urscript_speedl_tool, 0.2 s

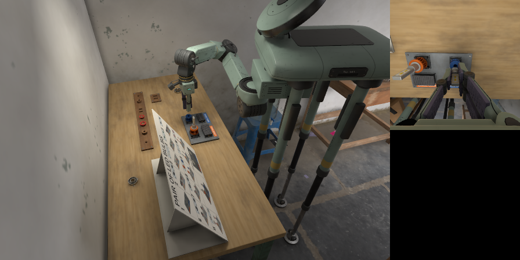R -52 676 955, 0 100 0, -27 0 96, 13. Base. Camera 1657, -2 65 76, 100 3 0

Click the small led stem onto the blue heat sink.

speedl(in_tool([0.005, 0.002, 0.060, 0.00, 0.00, 0.00]), a=5)
rq_move(240)
set_base([0.000, 0.000, 0.00])
